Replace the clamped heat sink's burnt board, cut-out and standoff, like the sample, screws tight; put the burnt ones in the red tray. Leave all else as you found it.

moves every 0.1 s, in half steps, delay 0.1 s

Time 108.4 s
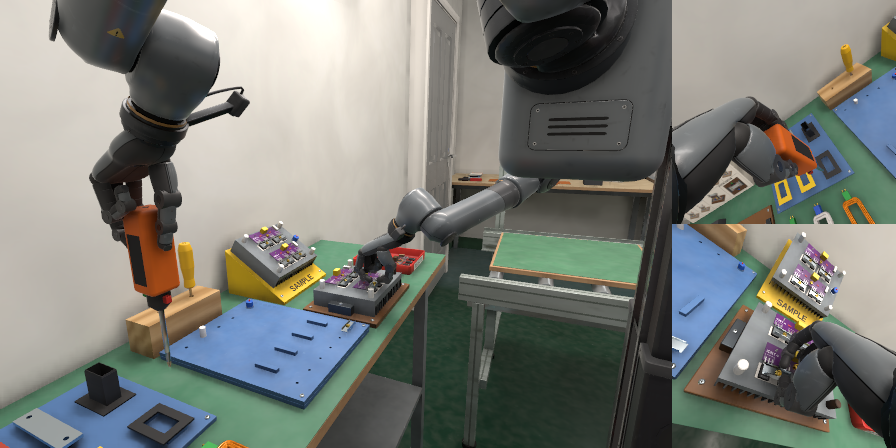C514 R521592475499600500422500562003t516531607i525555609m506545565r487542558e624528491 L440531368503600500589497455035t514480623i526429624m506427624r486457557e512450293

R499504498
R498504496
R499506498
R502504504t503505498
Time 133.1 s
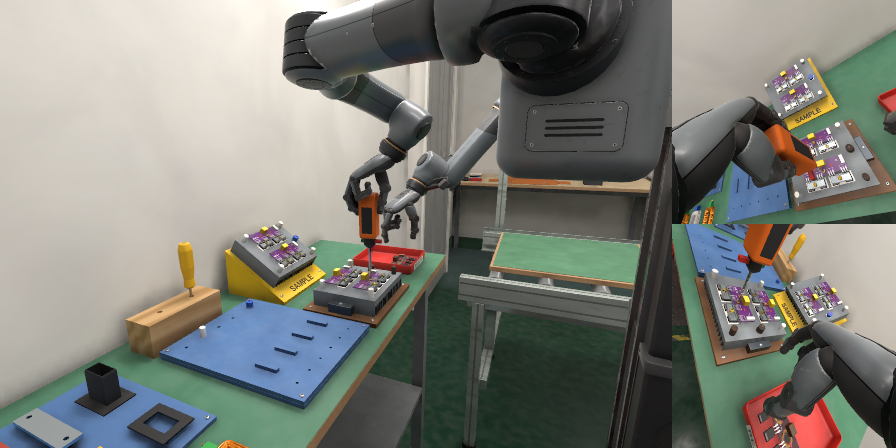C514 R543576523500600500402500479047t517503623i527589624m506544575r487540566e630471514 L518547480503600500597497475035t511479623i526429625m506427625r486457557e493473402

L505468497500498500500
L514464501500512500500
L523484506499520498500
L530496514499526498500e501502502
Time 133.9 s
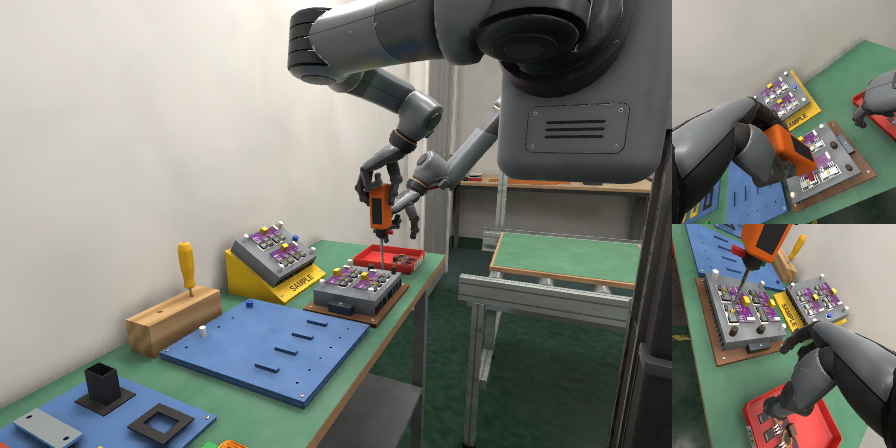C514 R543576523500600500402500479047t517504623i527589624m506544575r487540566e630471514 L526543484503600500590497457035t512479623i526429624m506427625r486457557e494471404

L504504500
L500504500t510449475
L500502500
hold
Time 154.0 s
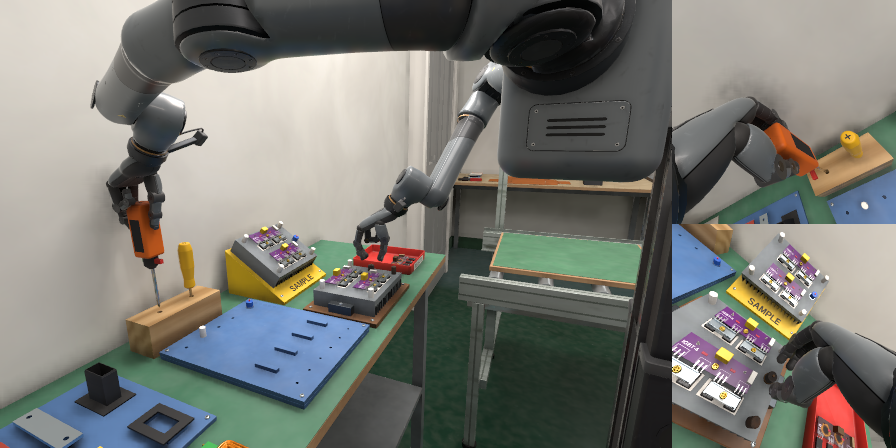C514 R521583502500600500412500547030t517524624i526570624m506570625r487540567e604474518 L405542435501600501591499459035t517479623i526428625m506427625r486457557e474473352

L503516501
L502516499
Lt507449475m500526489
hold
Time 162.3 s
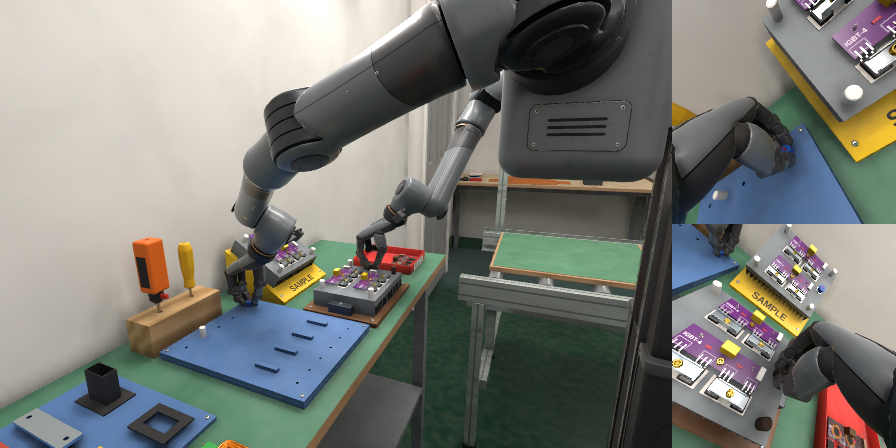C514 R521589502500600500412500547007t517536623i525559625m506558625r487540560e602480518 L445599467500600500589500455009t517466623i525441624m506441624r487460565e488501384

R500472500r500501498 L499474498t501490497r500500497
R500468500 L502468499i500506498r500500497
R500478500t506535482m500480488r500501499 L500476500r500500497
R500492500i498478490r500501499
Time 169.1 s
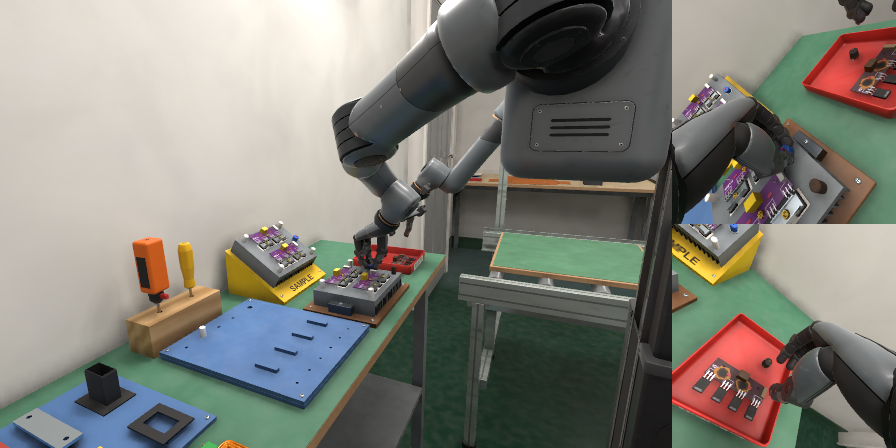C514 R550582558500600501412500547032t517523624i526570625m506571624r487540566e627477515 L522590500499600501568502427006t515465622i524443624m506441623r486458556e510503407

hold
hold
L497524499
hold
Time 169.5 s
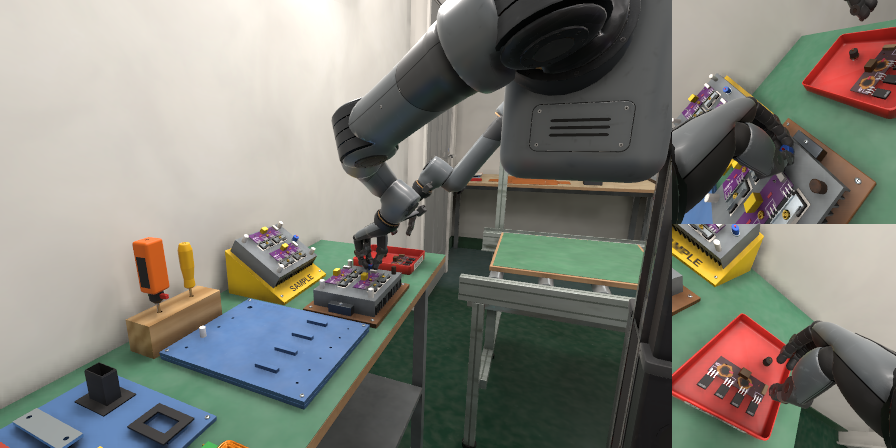C514 R551581558500600501412500547032t517523624i526570625m506571624r487540566e629475514 L522590500499600501568502427006t515465623i524444624m506442623r486458556e510503407

hold
R497506506
R495508507
R495508507
hold
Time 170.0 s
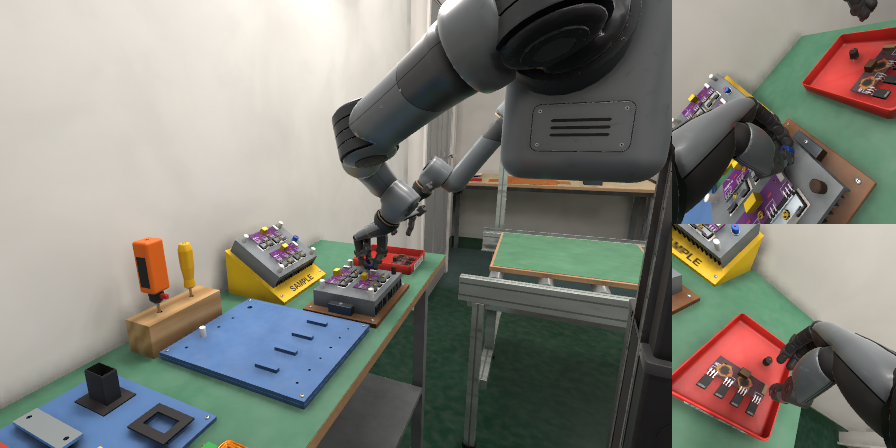C514 R551581558500600500412500547032t517523624i526570625m506571624r487540566e628476514 L522590500499600501568502427006t515465623i524444624m506442623r486458556e510503407

hold
L497516499
L497510499
L497504499
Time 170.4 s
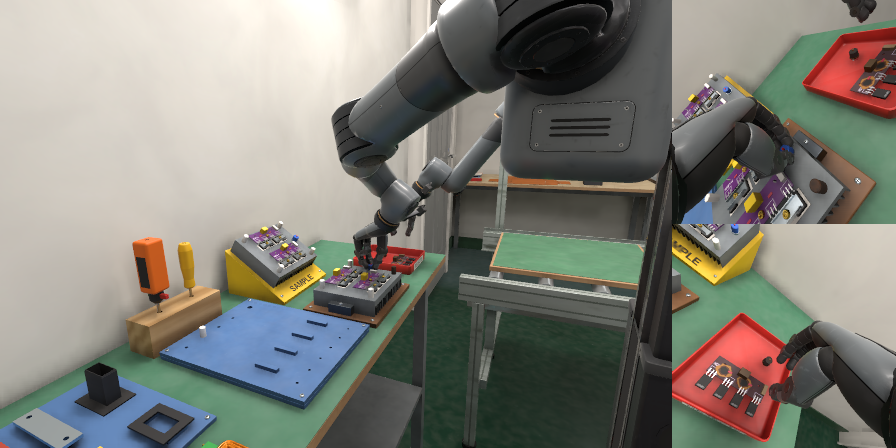C514 R550582559500600500412500547032t517523624i526570625m506571624r487540566e628476514 L522590500499600501568501427006t515465623i524443624m506441624r486458556e510503407

L497498499
L497498499
hold
L497498499
hold
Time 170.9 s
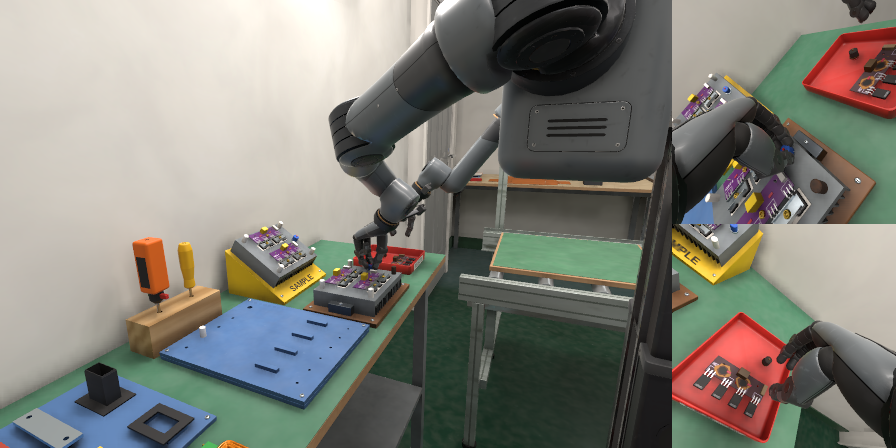C514 R550582559500600500412500547032t517523624i526570625m506571624r487540566e628476514 L522590500499600500568501427006t515465623i524443624m506441624r486458556e509502407

Lt505470486i499515494m500515493
L497500499t502489497i500505498m500505498
Lt500501500i500499500m500499500
Lt500501500i500499500
Lt500501499i500498500m500498500
Lt500501500i500498500m500497500
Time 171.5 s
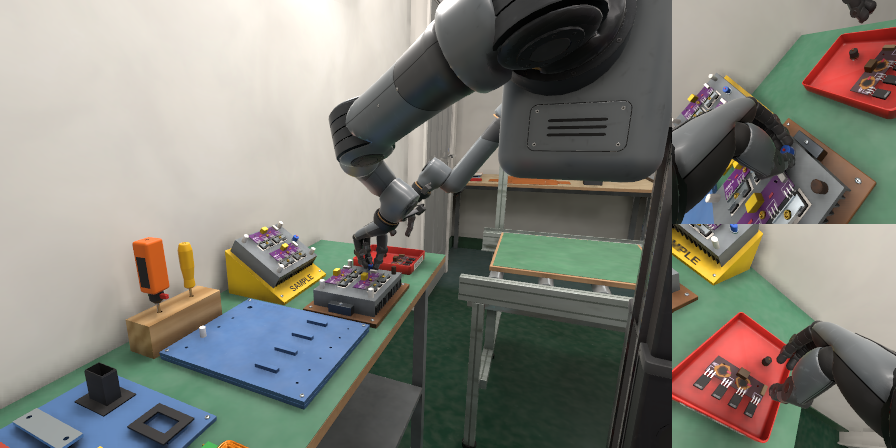C514 R550582559500600500412500547032t517523624i526570625m506571624r487540566e628476514 L521590500500600500568501427011t515468623i525441624m506440624r486458556e509502407

Lt500505500i501494500m500494500r500501502
Lt501510500i501488500m500490500r500501505
Li501491500m500493500r500501505
L503502501t501505500m500496500r500501506
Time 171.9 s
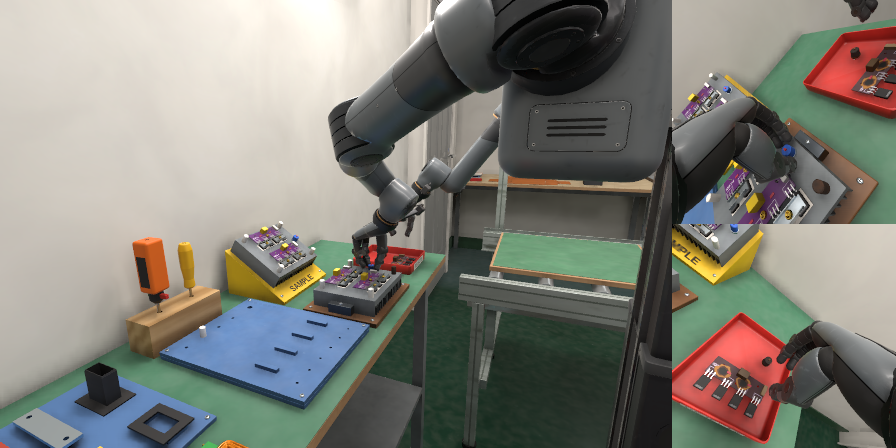C514 R550582559500600500412500547032t517523624i526570625m506571624r487540566e628476514 L521590500500600500568501427027t516475623i525432624m506432624r487459560e509502407

Lt500501500r500501505
Lr500501504
hold
Lr500500501
Lr500500501
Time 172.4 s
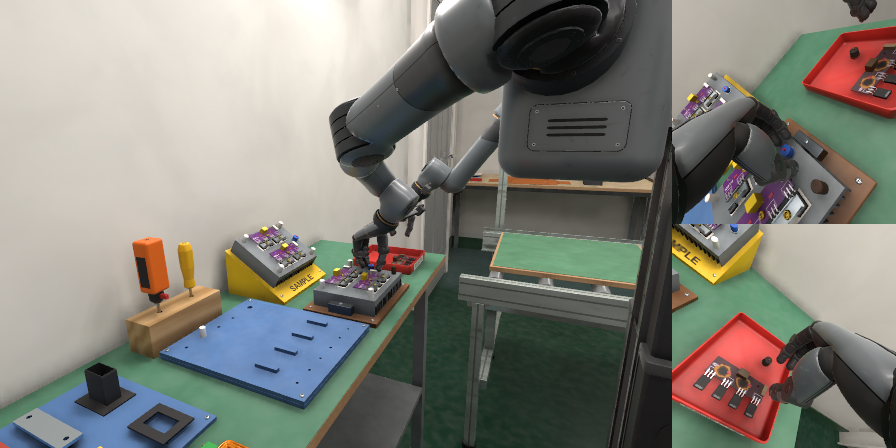C514 R550582559500600500412500547032t517523624i526570625m506571624r487540566e628476514 L521590500500600500568500427031t516478623i526430624m506430624r487460566e509502407

R499496498t500503500i500497500m500499500 L502494499i500499500
R500490496t501510498i500494499m500496499r500501499 L502486499t501496500i500501500m500502500r500499500
R498488483t500504499i500498499m500499500r500501500 L498474496500498500500t500499500r500499500
R492492464t500499500i500501499m500499500r500500501 L494464494t500498500i500501500m500501500e479488491
R488496443i500503500 L484468483500496500500t501493499i500503500m500503499r500500498
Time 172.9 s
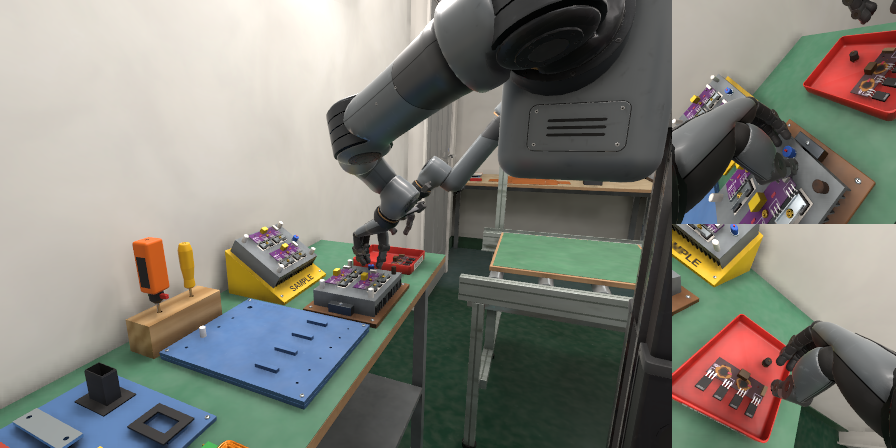C514 R550581558500600500412500547022t517529623i525566624m506568624r487541566e629474514 L522588500500600500569500427028t517475623i526430624m506431624r487459566e508501407

R483498425 L468482465t500500501i500499500m500501500r500501500
R480498411 L450494449500494500500t500495500i500502500m500503500r500500499
R477498401 L437498434499492498500t500503501i500500501m500498501r500500501
R477500397e488490502 L430500424499492498500r500500501
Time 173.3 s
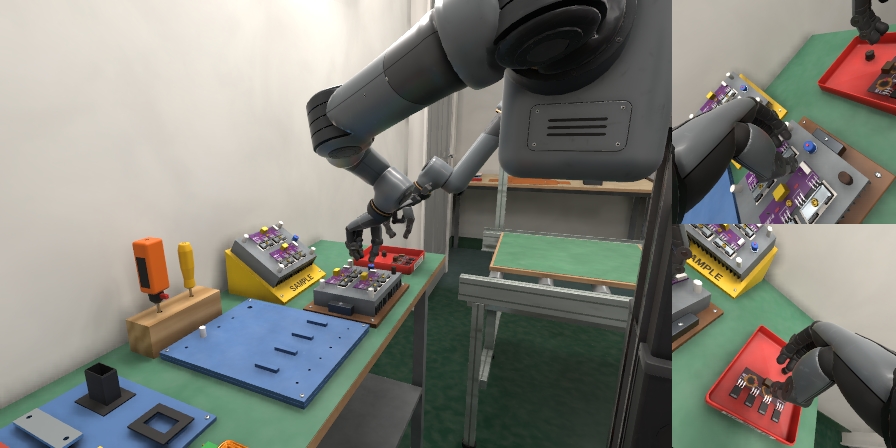C514 R546580543500600500412500547027t517526623i525569624m506568624r487540567e630472514 L515583494499600501571501429024t517473623i526431624m506433624r487460566e499498401

R477500397 L426500421500492500500t500503500
R475498398 L424502421498492501500e449488425
R478500399 L424502421497492499500
R478500403 L425500422499492498500i500500499
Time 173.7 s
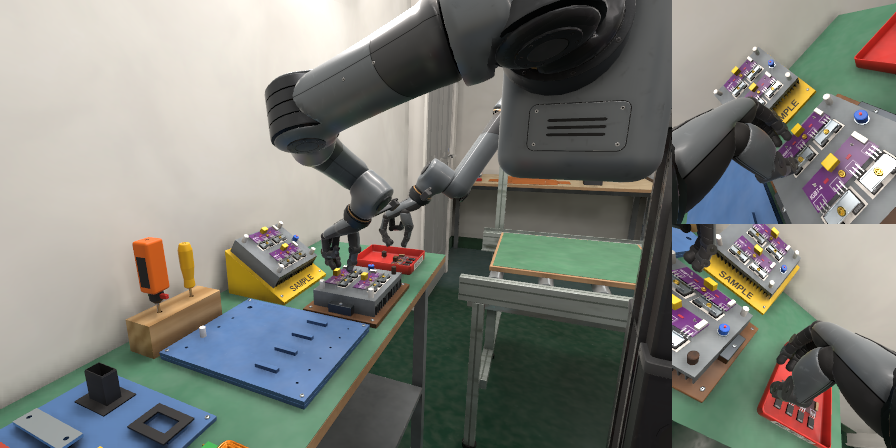C514 R541580520500600500412500547027t517526623i526569624m506568624r487540567e627471515 L499583477500600500575501434027t517475623i525431625m506431625r487460567e486495386

R481500408 L423500423500490500500
R483500421 L419500428500490500500
R487504437 L415500434500492500500
R491508457 L411500439498492501500
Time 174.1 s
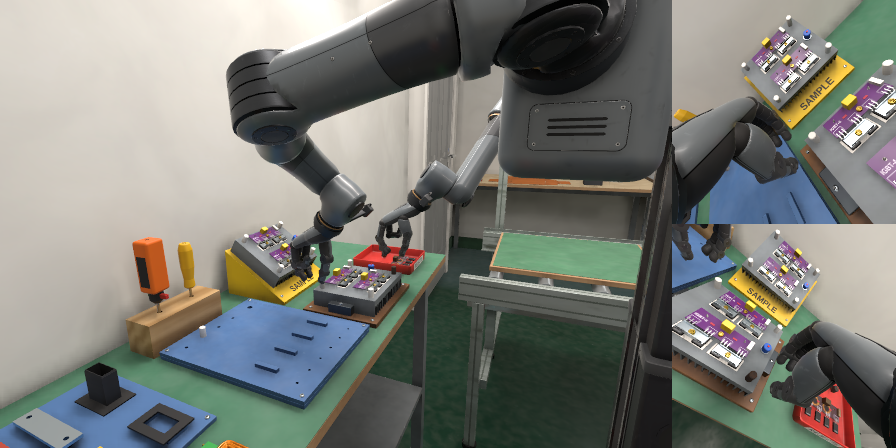C514 R536580501500600500412500547027t517526623i526569624m506568624r487540567e623476516 L482583461500600501579500439027t517475623i525432624m506431625r487460567e479491370

R495514478 L407500445498492501500
R498512492 L403500450500492500500
R500506500 L402500452500490500500
R500502500 L400498453500490500500
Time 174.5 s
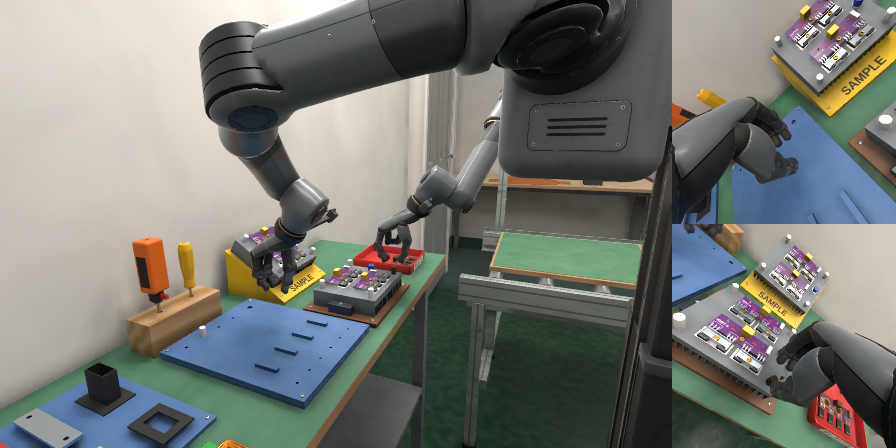C514 R535582495500600500412500547027t517526623i526569624m506568624r487540567e620480516 L462583449500600500583500444027t517475623i525431624m506431625r487460567e476487359

L400498453500492500500
L403502454500492500500
L411508457500492500500
L427520464500492500500
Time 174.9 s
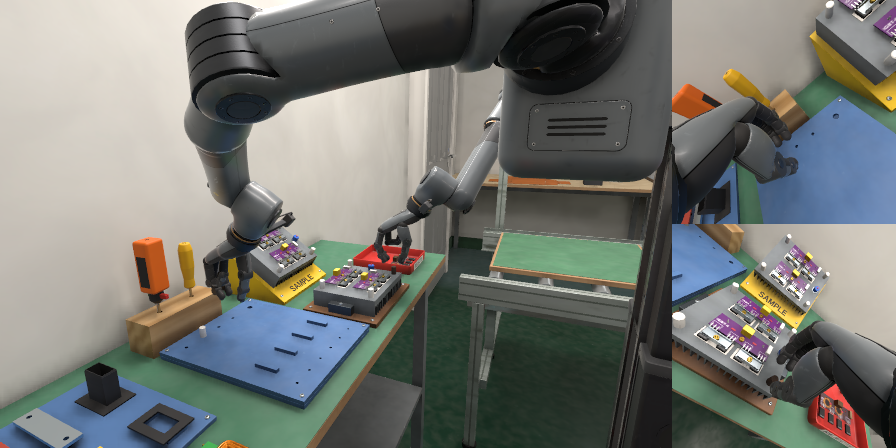C514 R535583495500600500412500547027t517526623i526569624m506568624r487540567e620481516 L441583439500600500586500449027t517475623i525431624m506431625r487460567e475485353

L448538475500492500500
L473542487500494500500
L488532495
L496518500501498502500
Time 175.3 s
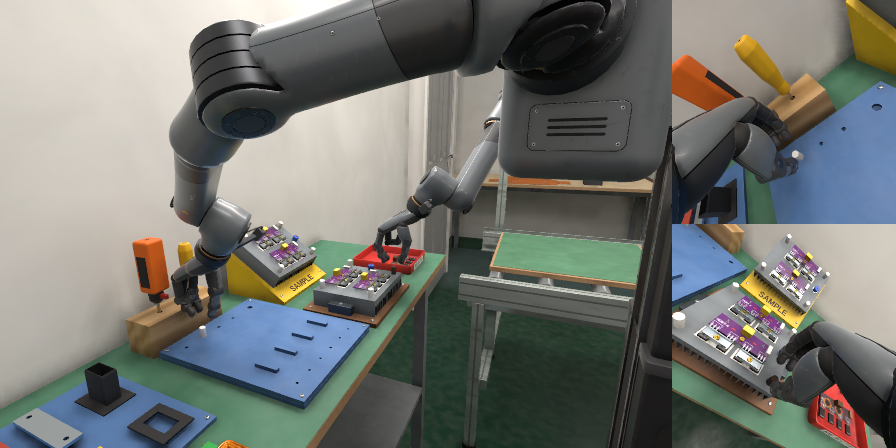C514 R535583495500600500412500547027t517526623i526569624m506568624r487540567e620481516 L429590433501600500589499454027t517475623i525431624m506431625r487460567e476489354

L497508499
hold
L502500499
hold
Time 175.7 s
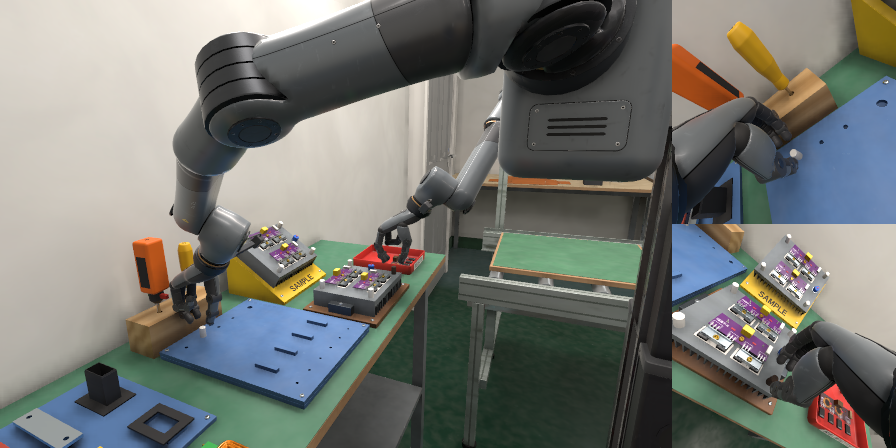C514 R535583495500600500412500547027t517526623i526569624m506568624r487540567e620481516 L428592433500600500589500455027t517475623i525431624m506431625r487460567e476491355

hold
hold
R504498498
R503496496
hold
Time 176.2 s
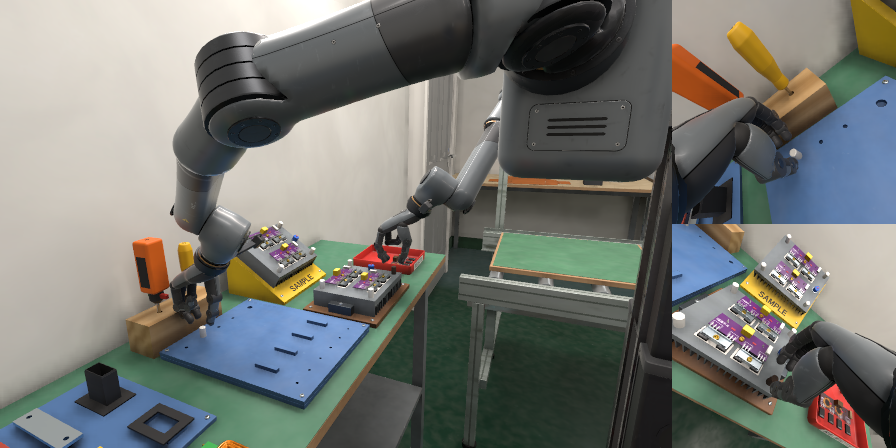C514 R535583495500600500412500547027t517526623i526569624m506568624r487540567e621480516 L428592433500600500589500455027t517475623i525431624m506431625r487460567e476491355

hold
hold
R503506501 L498512501
R503514501 L496524502
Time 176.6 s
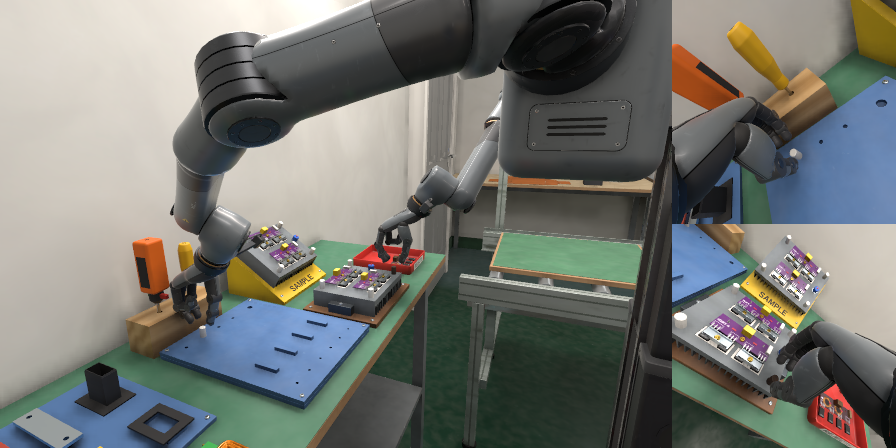C514 R535582495500600500412500547027t517526623i526569624m506568624r487540567e621480516 L428592433500600500589500455027t517475623i525431624m506431625r487460567e476491355

R503524501e489510501 L498530501
R501530502 L498530501
R496528502 L496524500
R496522500 L496516500m500497500
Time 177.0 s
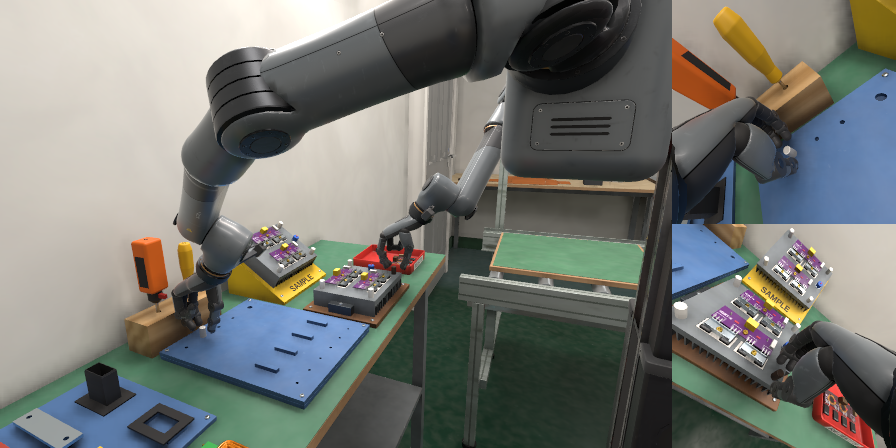C514 R536587495500600500412500547027t517526623i526569624m506568624r487540567e619483516 L428597433499600501589502455026t517475623i525431624m506433624r487460567e478494358

R496512502
hold
hold
hold
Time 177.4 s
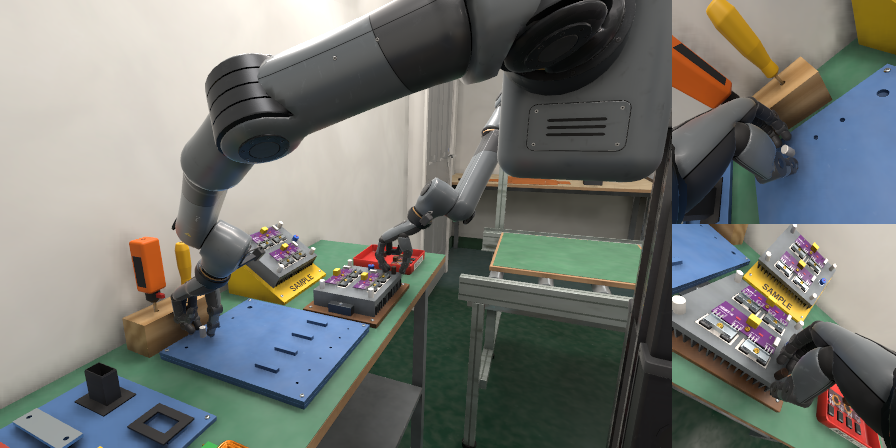C514 R535590495500600500412500547027t517526623i526569624m506568624r487540567e618485516 L428599433499600500589501455027t517475623i525431624m506432624r487460567e478495358

Lm500498500
Lm500498500
Lm500499501
L498500501
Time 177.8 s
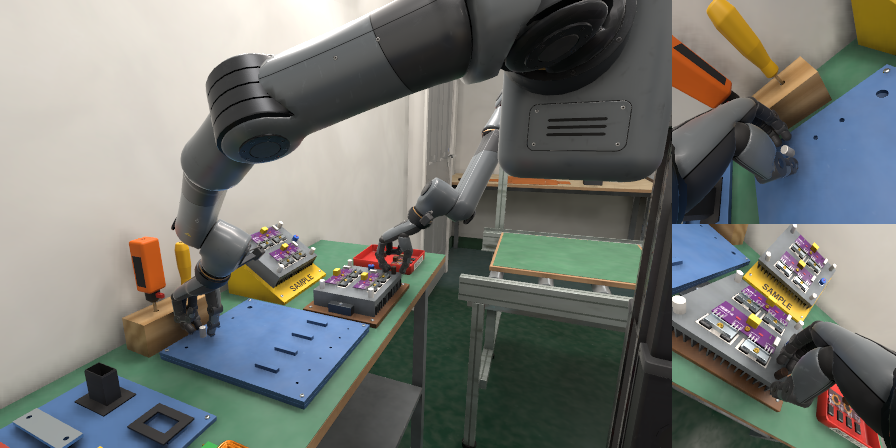C514 R535590495500600500412500547027t517526623i526569624m506568624r487540567e618485516 L428599433500600500589500455027t517475623i525431624m506430624r487460567e478495358

hold
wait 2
Rt500505500i500496500m500496500 Lt500496500i500504500m500506499
hold
Ri500496500m500496500 Lt500496500m500506499
